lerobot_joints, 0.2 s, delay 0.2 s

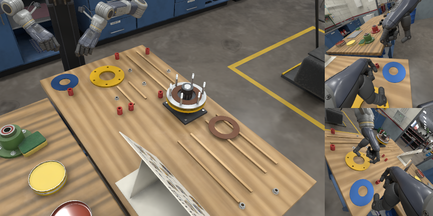R joints 50 81 -81 103 81 -62 10, 489 -100 185, -3 6 -100, 72 70 2, 23, tips 16 20 109, 17 73 108, 6 43 73, -10 40 65, -22 39 59. L joints 41 64 -75 94 77 -65 12, 495 40 146, -21 -28 -94, -77 63 -2, 30, tips 16 -16 107, 16 -78 108, 6 -44 75, -10 -40 66, -21 -39 60. Torso joints 621. Base. Camera 1703 -28 896, -66 28 -70, 36 93 4
{"right_j1.pos": 49.5, "right_j2.pos": 81.2, "right_j3.pos": -81.3, "right_j4.pos": 103.4, "right_j5.pos": 80.6, "right_j6.pos": -62.0, "right_j7.pos": 9.9, "right_grip.pos": 24, "right_thumb_x.pos": 15.9, "right_thumb_y.pos": 20.4, "right_thumb_z.pos": 109.2, "right_index_x.pos": 16.7, "right_index_y.pos": 73.2, "right_index_z.pos": 108.4, "right_middle_x.pos": 6.4, "right_middle_y.pos": 43.4, "right_middle_z.pos": 73.3, "right_ring_x.pos": -10.2, "right_ring_y.pos": 40.3, "right_ring_z.pos": 65.1, "right_little_x.pos": -21.6, "right_little_y.pos": 39.2, "right_little_z.pos": 58.8, "left_j1.pos": 40.9, "left_j2.pos": 64.0, "left_j3.pos": -74.8, "left_j4.pos": 93.9, "left_j5.pos": 77.4, "left_j6.pos": -64.9, "left_j7.pos": 12.0, "left_grip.pos": 31, "left_thumb_x.pos": 16.0, "left_thumb_y.pos": -16.0, "left_thumb_z.pos": 107.2, "left_index_x.pos": 16.4, "left_index_y.pos": -78.3, "left_index_z.pos": 107.8, "left_middle_x.pos": 6.2, "left_middle_y.pos": -43.7, "left_middle_z.pos": 74.6, "left_ring_x.pos": -9.8, "left_ring_y.pos": -40.2, "left_ring_z.pos": 66.5, "left_little_x.pos": -21.0, "left_little_y.pos": -38.8, "left_little_z.pos": 59.6, "t1.pos": 621.5, "forward.pos": 0.0, "left.pos": 0.0, "turn_left.pos": 0.0}

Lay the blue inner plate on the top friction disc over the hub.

{"right_j1.pos": 50.6, "right_j2.pos": 81.2, "right_j3.pos": -81.2, "right_j4.pos": 101.7, "right_j5.pos": 86.9, "right_j6.pos": -61.8, "right_j7.pos": -12.1, "right_grip.pos": 31, "right_thumb_x.pos": 15.9, "right_thumb_y.pos": 16.2, "right_thumb_z.pos": 106.6, "right_index_x.pos": 15.9, "right_index_y.pos": 77.9, "right_index_z.pos": 107.3, "right_middle_x.pos": 6.4, "right_middle_y.pos": 43.5, "right_middle_z.pos": 74.5, "right_ring_x.pos": -9.9, "right_ring_y.pos": 40.6, "right_ring_z.pos": 65.6, "right_little_x.pos": -21.6, "right_little_y.pos": 39.2, "right_little_z.pos": 59.2, "left_j1.pos": 32.5, "left_j2.pos": 64.4, "left_j3.pos": -72.7, "left_j4.pos": 81.2, "left_j5.pos": 88.4, "left_j6.pos": -67.8, "left_j7.pos": -9.8, "left_grip.pos": 32, "left_thumb_x.pos": 16.0, "left_thumb_y.pos": -15.7, "left_thumb_z.pos": 107.6, "left_index_x.pos": 16.4, "left_index_y.pos": -78.6, "left_index_z.pos": 107.7, "left_middle_x.pos": 6.2, "left_middle_y.pos": -43.7, "left_middle_z.pos": 74.8, "left_ring_x.pos": -9.9, "left_ring_y.pos": -40.9, "left_ring_z.pos": 66.0, "left_little_x.pos": -20.6, "left_little_y.pos": -38.6, "left_little_z.pos": 59.4, "t1.pos": 620.5, "forward.pos": 0.0, "left.pos": 0.0, "turn_left.pos": 0.0}
